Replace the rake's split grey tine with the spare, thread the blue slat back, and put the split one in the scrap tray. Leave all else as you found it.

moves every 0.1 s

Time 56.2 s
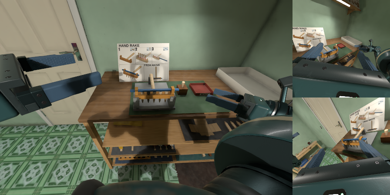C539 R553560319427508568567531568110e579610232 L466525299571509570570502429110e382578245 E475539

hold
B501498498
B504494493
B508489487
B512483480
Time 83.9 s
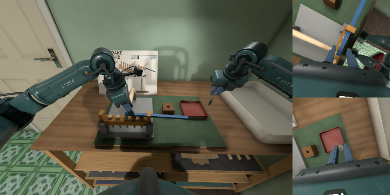C539 R580582349506594535599499486018e616552270 L483584326527596504516500401034e403560300 E501539

L521502500499516503500
L516505500500512502500
L512510499500508501500
L506513500500504500500
L502513500
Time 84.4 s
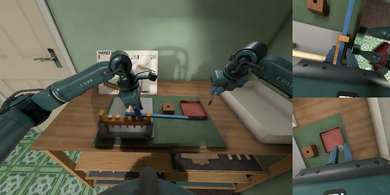C539 R580582349506594535599499486018e616552270 L491588325524597498496499400034e411560304 E501539

L500508500
hold
hold
hold
L500500500500500500466
hold
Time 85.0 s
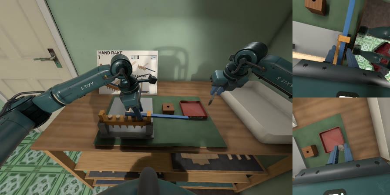C539 R580582349506594535599499486018e616552270 L491590325524597498496499400030e411561303 E501539

hold
hold
hold
hold
L496500500500500498500
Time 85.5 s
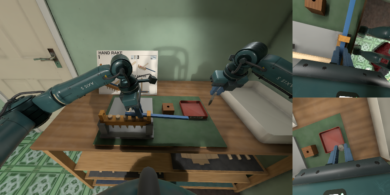C539 R580582349506594535599499486018e616552270 L491590325524597498495499400013e411561303 E501539

L488501499500500495500
L480502499500500495500
L476501500500500496500
L473500500
L469500501
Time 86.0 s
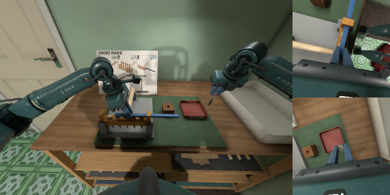C539 R580582349505594535599499486018e616552270 L478590326531595498496500400013e399563297 E501539

L470500501
L475500500
L485500500
L494500500
hold
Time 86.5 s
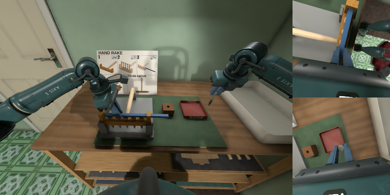C539 R580582349506594534599499486018e616552270 L469590326531595498496500400013e391563292 E501539

hold
L499500500
L498500500
L496500500
L495500500
L494500500
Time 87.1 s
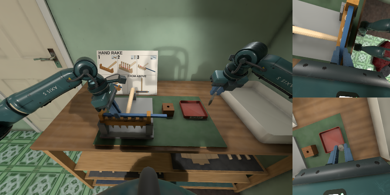C539 R580582349506594535599499486018e616552270 L467590326531595498496500400013e390563291 E501539

L494500500
L495500500
L495500500
L494500500
L494500500
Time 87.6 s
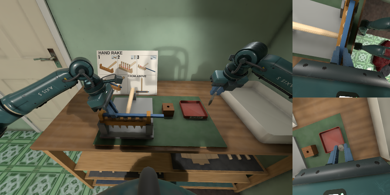C539 R580582349506594535599499486018e616552270 L464590326531595498496500400013e387562289 E501539

L495500500
L495500500
L495500500
L494500501
L494500501
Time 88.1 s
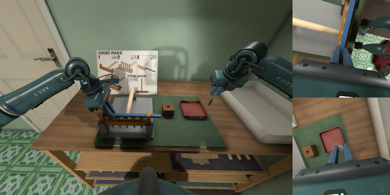C539 R580582349506594535599499486018e616552270 L461590327531595498496500400013e385562287 E501539

L495500500
L495500500
L494500500
L494500500
L495500500
